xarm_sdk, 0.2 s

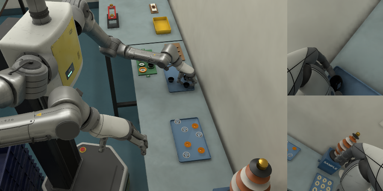R 419 -377 1241, 5 1 -100, 98 18 5, 104, tips 9 -10 133, 25 112 135, 7 113 135, -11 113 131. L 601 369 816, 4 0 -100, -99 14 -4, 21, tips 15 -23 122, 17 -75 124, 7 -47 80, -11 -43 71. Base. Camera 577 -823 1920, -14 69 -71, 99 16 -3
right.set_servo_cartesian([418.8, -377.0, 1241.0, 177.0, 0.2, 100.4])
right.set_gripper_position(850)
right.move_thumb(8.8, -10.0, 133.1)
right.move_index(24.9, 112.3, 134.9)
right.move_middle(6.5, 112.7, 135.3)
right.move_ring(-11.4, 113.1, 131.3)
left.set_servo_cartesian([600.8, 368.6, 815.7, -177.8, 0.1, -98.2])
left.set_gripper_position(176)
left.move_thumb(15.2, -23.5, 122.4)
left.move_index(17.4, -75.4, 123.7)
left.move_middle(7.0, -46.8, 79.9)
left.move_ring(-11.1, -43.4, 71.0)
base.move(0.0, 0.0, 0.0)

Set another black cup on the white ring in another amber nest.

right.set_servo_cartesian([418.7, -377.0, 1241.0, 177.0, 0.2, 100.4])
left.set_gripper_position(123)
left.move_thumb(16.2, -28.4, 122.4)
left.move_index(18.4, -70.3, 123.7)
left.move_middle(7.1, -46.8, 80.0)
left.move_ring(-11.1, -43.6, 70.3)
